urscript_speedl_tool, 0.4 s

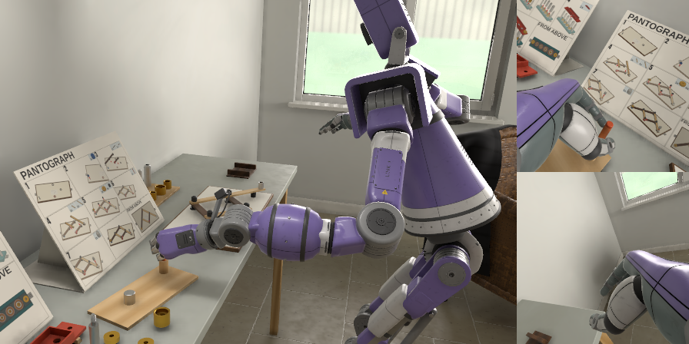R 271 421 1896, -81 58 12, 15 0 99, 19, tips 15 23 124, 15 71 126, 7 44 74, -10 40 66. L -198 521 1043, -39 57 72, 88 0 48, 10, tips 15 -29 124, 16 -63 125, 6 -44 73, -10 -40 66. Base. Camera 1422, 1 30 95, 100 -4 0

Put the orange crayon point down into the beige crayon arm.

speedl(in_tool([0.000, 0.000, 0.000, 0.00, 0.00, 0.00]), a=5) # right
rq_move(205) # right
set_thumb([0.000, 0.000, 0.000]) # right
set_index([0.000, 0.000, 0.000]) # right
set_middle([0.000, 0.000, 0.000]) # right
set_ring([0.000, 0.000, 0.000]) # right
speedl(in_tool([0.000, 0.000, 0.001, 0.02, 0.00, -0.01]), a=5) # left
rq_move(216) # left
set_thumb([-0.001, 0.010, 0.003]) # left
set_index([-0.001, -0.013, 0.001]) # left
set_middle([0.000, 0.000, 0.000]) # left
set_ring([0.000, 0.000, 0.003]) # left
set_base([0.000, 0.000, 0.000])
